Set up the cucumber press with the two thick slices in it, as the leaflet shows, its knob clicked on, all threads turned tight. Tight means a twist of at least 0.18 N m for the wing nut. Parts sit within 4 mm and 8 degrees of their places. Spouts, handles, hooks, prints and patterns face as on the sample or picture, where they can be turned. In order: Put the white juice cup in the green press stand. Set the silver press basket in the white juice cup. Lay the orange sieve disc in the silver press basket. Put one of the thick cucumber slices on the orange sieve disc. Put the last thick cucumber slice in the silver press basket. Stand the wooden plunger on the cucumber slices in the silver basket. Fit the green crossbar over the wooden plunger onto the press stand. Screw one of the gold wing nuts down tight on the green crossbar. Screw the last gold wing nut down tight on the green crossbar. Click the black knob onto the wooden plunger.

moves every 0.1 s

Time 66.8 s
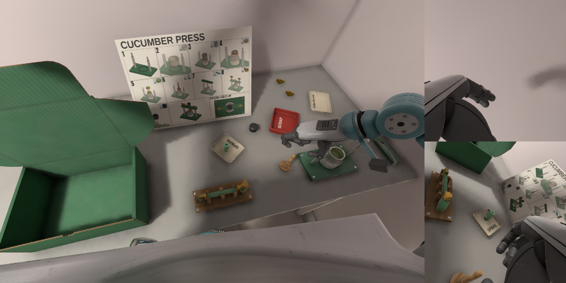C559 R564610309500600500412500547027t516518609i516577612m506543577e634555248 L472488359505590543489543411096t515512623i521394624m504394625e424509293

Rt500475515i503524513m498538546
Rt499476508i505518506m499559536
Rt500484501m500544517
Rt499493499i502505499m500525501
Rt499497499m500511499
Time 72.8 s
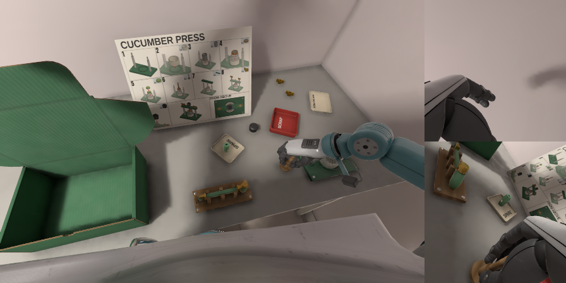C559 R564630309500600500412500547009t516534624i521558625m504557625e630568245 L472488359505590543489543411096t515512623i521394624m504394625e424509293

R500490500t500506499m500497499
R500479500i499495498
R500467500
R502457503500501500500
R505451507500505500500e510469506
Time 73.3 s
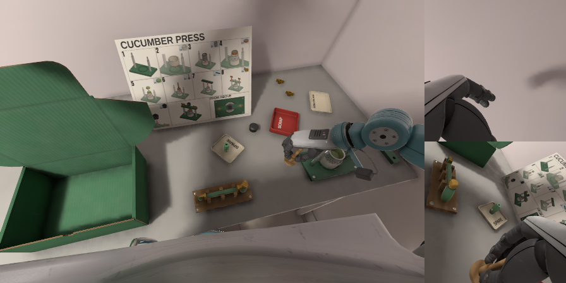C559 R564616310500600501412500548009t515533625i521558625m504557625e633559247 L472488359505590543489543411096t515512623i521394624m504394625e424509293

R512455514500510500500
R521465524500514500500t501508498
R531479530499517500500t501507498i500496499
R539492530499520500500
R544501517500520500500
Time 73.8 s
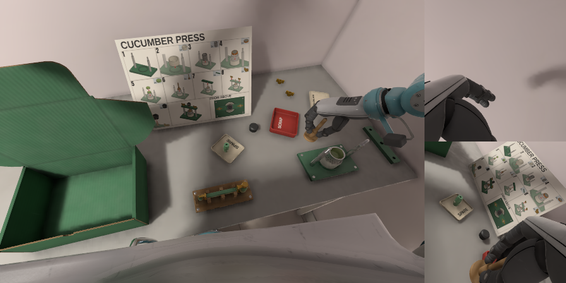C559 R577601322500600500428500569009t515534624i521558625m504557625e636552247 L472488359505590543489543411096t515512623i521394624m504394625e424509293

R547504496501519500500t500508497i500495498
R546508480500518500500t500509497i500494498m500496498
R541514473500516499500
R530519478500511499500
R516520487500506499500t501509497
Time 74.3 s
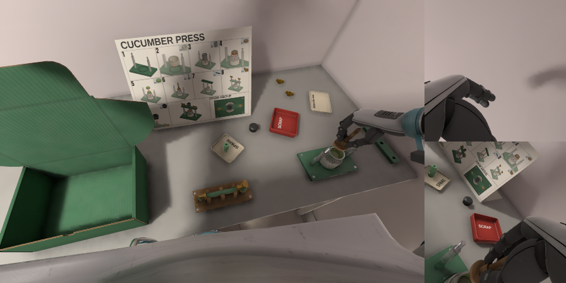C559 R598606314499600500451499587008t515534624i522558625m504556625e629567225 L472488359505590543489543411096t515512623i521394624m504394625e424509293

R505516495t501507498m501497499
Rt501506498i499496498m501498499
R500502500i499496499
hold
hold
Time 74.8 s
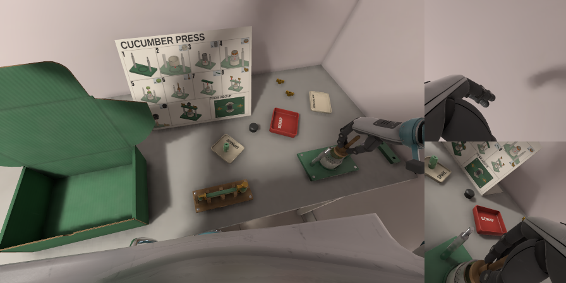C559 R600610313500600500453500588009t515534624i521558625m504557625e628569223 L472488359505590543489543411096t515512623i521394624m504394625e424509293

hold
R499502501
R499504501501500500500i500495498m500497499
R499504501
R499505500t500507498
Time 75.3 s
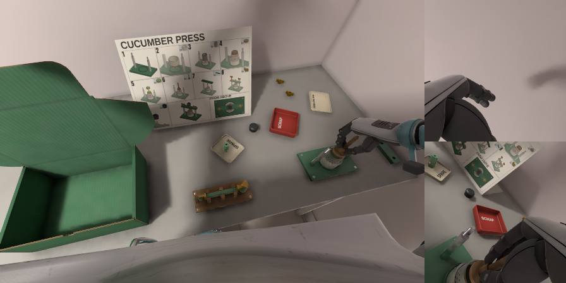C559 R600612313500600501453499588008t515534624i521558625m504557625e627569223 L472488359505590543489543411096t515512623i521394624m504394625e424509293

R499505500501500501500
R499505500
R500505500
R500505500
R500505500
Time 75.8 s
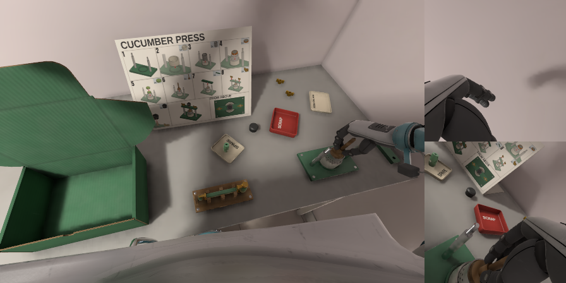C559 R599614313499600502453498588008t515534624i522558625m504557625e627570222 L472488359505590543489543411096t515512623i521394624m504394625e424509293

R500505500
R500505500
R500505500
R500505500
R500505500
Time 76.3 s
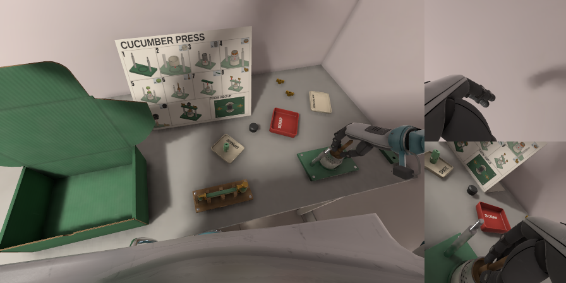C559 R599617313499600502453498588008t515534624i522558625m504557625e626571222 L472488359505590543489543411096t515512623i521394624m504394625e424509293

hold
hold
R500500500t501506499i499496499m500498499
R500499500t500502500i500499500m500499500
Rt500499500i500501500m500501500
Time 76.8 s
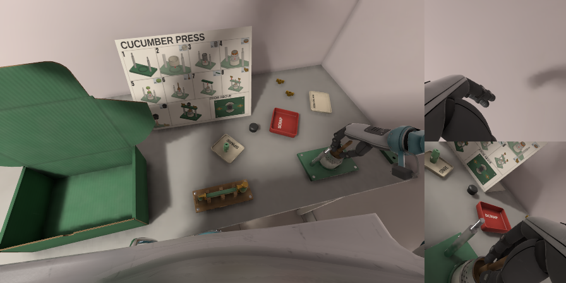C559 R599617313499600502453498588009t515533624i521558625m504557625e626571222 L472488359505590543489543411096t515512623i521394624m504394625e424509293

R500499500i500501500m500501500
R500498500t500498500i500502500m500502500
R500497501t500498500i500502500m500503500
R500493500t500494500i500506500m500508500
R500487500t500489500i500511500m500513500
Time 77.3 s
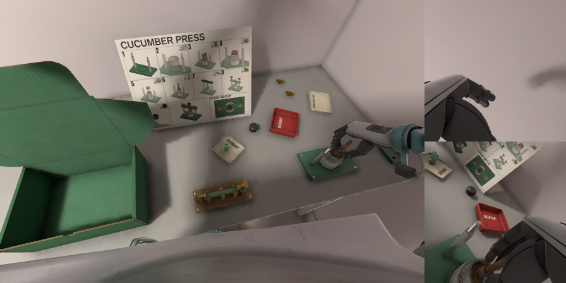C559 R599615313499600502453498588020t515528624i522563625m504563625e627571222 L472488359505590543489543411096t515512623i521394624m504394625e424509293

R500474500t500485500i500516500m500517500
R501462501500502500500t500482500i500518500m500518500
R505457502500510500500t500482500i500518500m500518500
R512460504499519500500t500481500i500518500m500517500
R522474508499525500500t500482500i500517500m500517500
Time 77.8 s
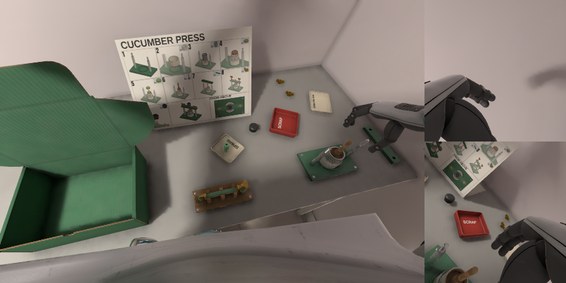C559 R602597314500600502466498594070t515504625i522589626m504589626e629567224 L472488359505590543489543411096t515512623i521394624m504394625e424509293

R529490511500529500500t501484499i499514500m500517500
R532499511500531500500i499510499
R530503511500531500500i500505499
R529505510500530499500
R527505510500530499500
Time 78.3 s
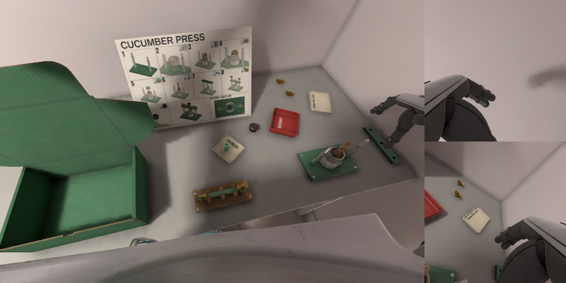C559 R619596320500600501525499597096t516488623i521605625m504606626e629568228 L472488359505590543489543411096t515512623i521394624m504394625e424509293

R527506510500530500500e504495514
R527506510500530500500
R527508509500530500500
R526510509500531500500
R526513510500531500500
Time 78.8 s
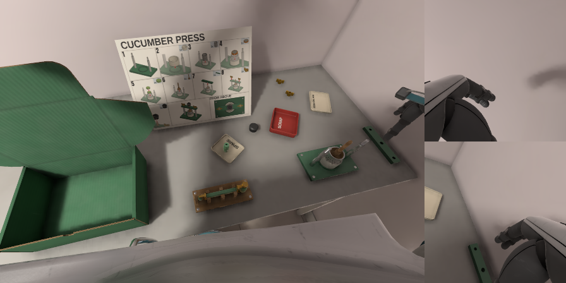C559 R633600325500600500573500568096t516488623i521605625m504606626e631566237 L472488359505590543489543411096t515512623i521394624m504394625e424509293

R526516510500530500500
R525522508500530500500
R523528507500529500500e497502525
R517536506500523500500
R512541505500516500500
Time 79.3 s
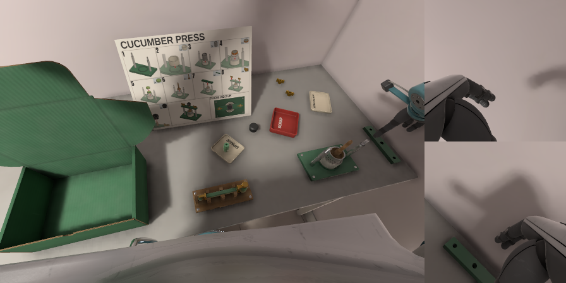C559 R645615329500600499597500526096t516488623i521605625m504606626e630567249 L472488359505590543489543411096t515512623i521394624m504394625e424509293

R505536503500508500500
R501525501
R500512499
R500504499
hold
hold
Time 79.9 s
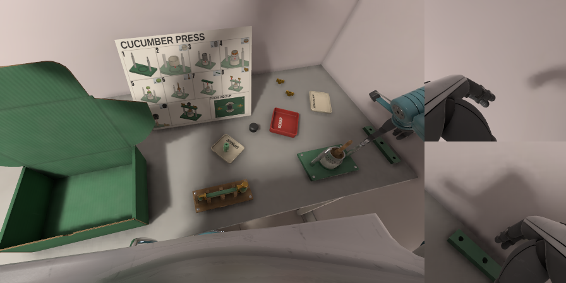C559 R646624330500600499598500521096t516488623i521605625m504606626e626572251 L472488359505590543489543411096t515512623i521394624m504394625e424509293

R500507500
R499514499501500500500
R499519499
R500520499
R500516500
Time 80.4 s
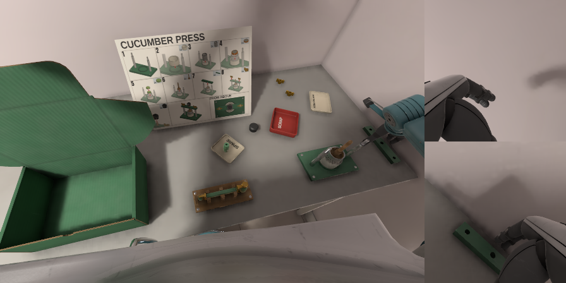C559 R645631329500600500598500521096t516488623i521605625m504606626e624575250 L472488359505590543489543411096t515512623i521394624m504394625e424509293

R500510500
R499505500
hold
R500500500
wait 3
Rt499507501i500497501m500498500
Rt499512501i500492501m500492500
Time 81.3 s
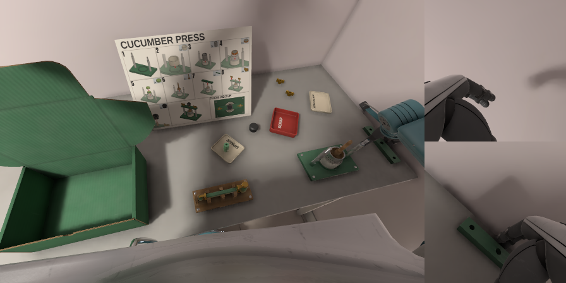C559 R645634329500600500598500521096t516490624i521604625m504605626e623577251 L472488359505590543489543411096t515512623i521394624m504394625e424509293

Rt500515501i500488501m500489500
Rt500512500i500497500m500489499
Rt500512500i500506500m500489500
Rt500513500m500488500
Rt500514500m500502500
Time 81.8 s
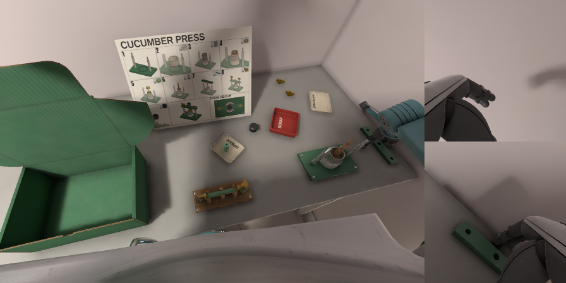C559 R645634329500600500598500521069t515511625i521602625m504588625e624577251 L472488359505590543489543411096t515512623i521394624m504394625e424509293

Rt500512500
Rt500499500i500498501m500498500
Rt500499499i500494501m500492499
Rt500499500i500497500m500499500
Ri500494499m500497500
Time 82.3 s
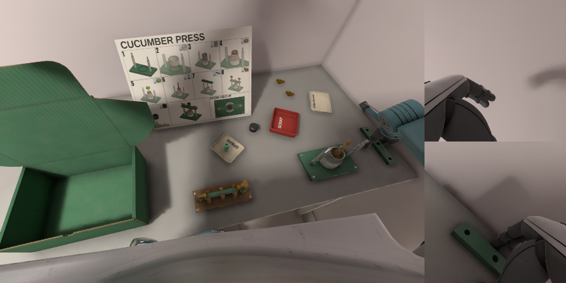C559 R645634329500600500598500521059t515518624i521597626m504586625e623577251 L472488359505590543489543411096t515512623i521394624m504394625e424509293

Ri500491499m500500501
Rt500502500i500489500m501500500
Ri500488500m500501500
Rt500502500i500488500
Rt500502500i500501500
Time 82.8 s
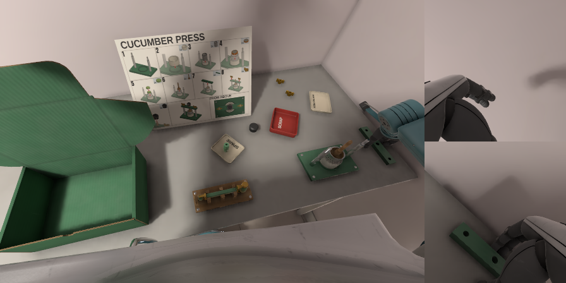C559 R645634329500600500598500521049t515520624i521582626m504587625e623577251 L472488359505590543489543411096t515512623i521394624m504394625e424509293

Rt500502500
Rt500503500
Rt500499500i500498500m500499500
Rt500503499i500493500m500498500
Rt500501500i500496500m500495500
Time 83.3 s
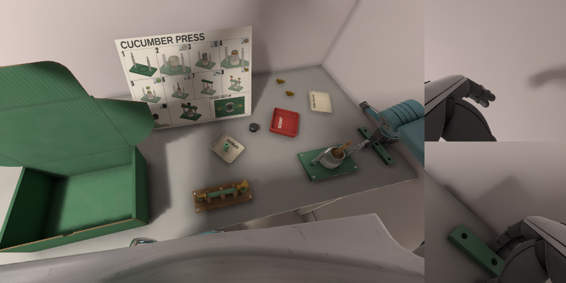C559 R645634329500600500598500521047t515522624i521583626m504586625e623577251 L472488359505590543489543411096t515512623i521394624m504394625e424509293

Ri500493500m500490500
Ri500490500m500488500
Ri500493500m500488500
Rt500502499i500500499m500502499
Rt500506498i500501499m500505499
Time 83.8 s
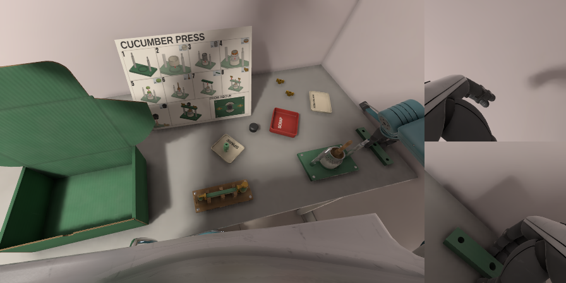C559 R645634329500600500598500521035t515524624i521574625m504573625e623577251 L472488359505590543489543411096t515512623i521394624m504394625e424509293

Rt501511498i500494499m500499499
hold
Rt500495502i500498501m500496501
Ri500503501m500496501
Rt500499500i500499500m500501500
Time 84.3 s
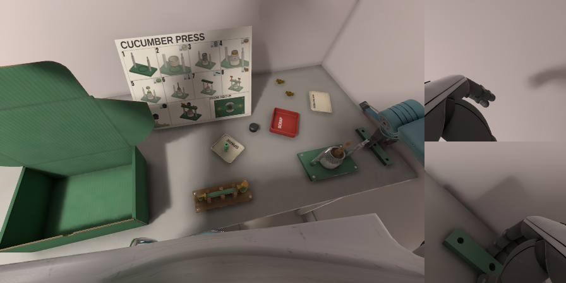C559 R645634329500600500598500521030t516527624i521572626m504572625e624577251 L472488359505590543489543411096t515512623i521394624m504394625e424509293

Rt500497500i500498500m500498500
Rm500498500
hold
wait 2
Rt500505500i500494500m500495500
hold
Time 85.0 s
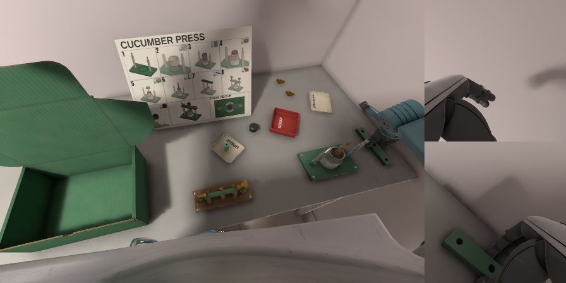C559 R645634329500600500598500521027t515526624i521567626m504568626e624577251 L472488359505590543489543411096t515512623i521394624m504394625e424509293

Ri500494500m500494500
Rt500505499i500495499m500498499
Rt501518495i499488496m500495498
Rt503529489i499482493m500492496
R500497500t503532487i499480492m500490496
R500491500t503532487i499479492m501489496
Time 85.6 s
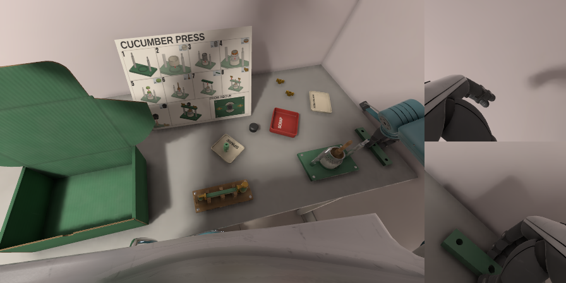C559 R645633329500600500598500521022t515529624i522565625m504566625e624576250 L472488359505590543489543411096t515512623i521394624m504394625e424509293

R500480500i499478492
R500469500e510485500
R497459499500498500500e513480497
R492453497500493500500e514477493
R486455495500486500500
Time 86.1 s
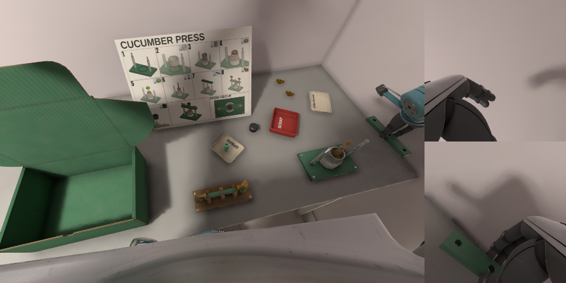C559 R643614329500600501596500528022t515529624i523565626m505566625e629569249 L472488359505590543489543411096t515512623i521394624m504394625e424509293

R481462494499478500500
R478470492499472500500
R476476492500471500500
R475481491500471500500t505531487m500488495
R475485491500471500500
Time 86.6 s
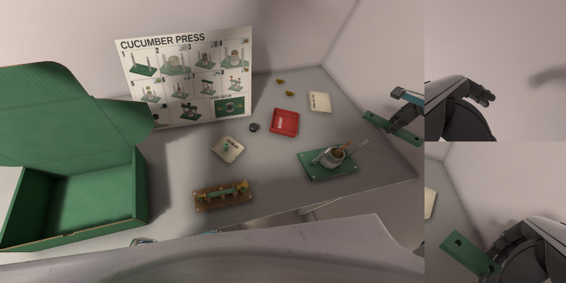C559 R631600324500600501570499571022t515529624i523565626m505566625e632564237 L472488359505590543489543411096t515512623i521394624m504394625e424509293

R475488491499471500500
R474490491499471500500
R473491491500471500500
R472492490500471501500
R471492490500471501500
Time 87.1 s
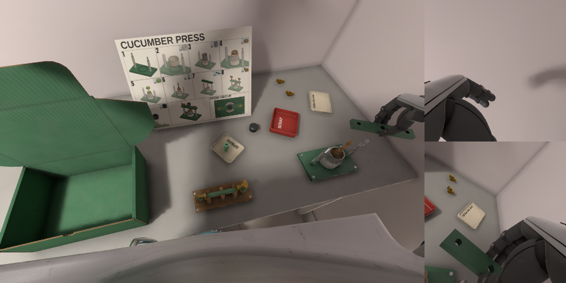C559 R616595319500600500524500597022t516529624i523565626m505566625e630566228 L472488359505590543489543411096t515512623i521394624m504394625e424509293

R470493489500471500500e500496491
R468495488500472500500
R465499488499473500500
R471505490499479500500
R482511494500489500500
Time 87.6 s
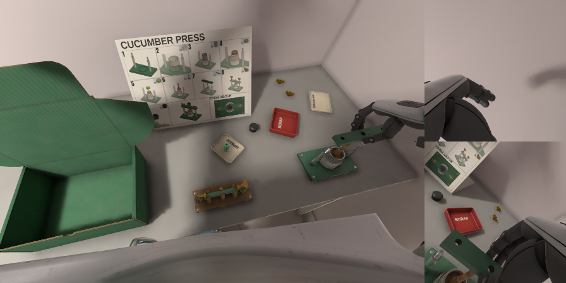C559 R600595314501600500479500598022t516529624i523565626m505566625e630565225 L472488359505590543489543411096t515512623i521394624m504394625e424509293

R492511497
R498506499
hold
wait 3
R500500500
R501502500499502501500
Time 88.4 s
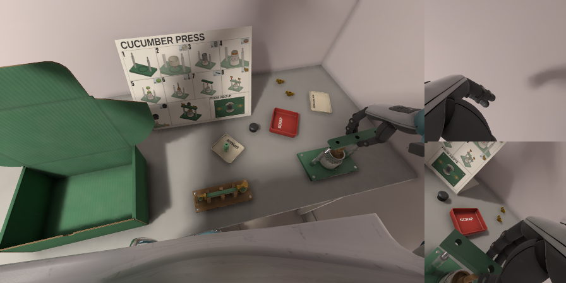C559 R599598313500600500478500598022t516529624i523565626m505566625e629566224 L472488359505590543489543411096t515512623i521394624m504394625e424509293

R501504500498503501500
R501505499499503501500t505531487
R501505499
R500505500
R500504500
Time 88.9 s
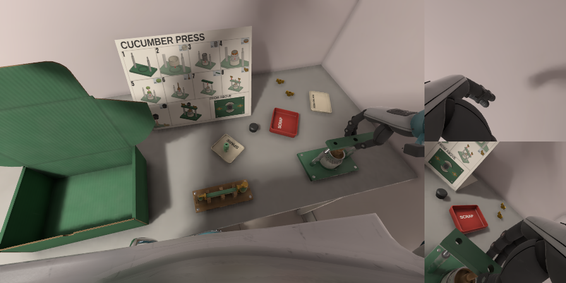C559 R600600313499600499482501598022t517529624i523565626m505566625e629567223 L472488359505590543489543411096t515512623i521394624m504394625e424509293

R500505500
R500506500
R500505500
R500505500
R500505500
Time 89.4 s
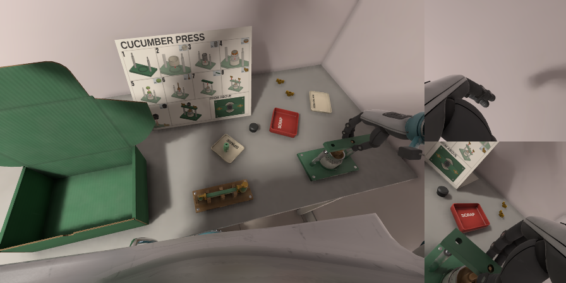C559 R600603313499600499482501598022t517529624i523565626m505566625e629567223 L472488359505590543489543411096t515512623i521394624m504394625e424509293

R500505500
R500505500
R500505500
R500505500
R500506500
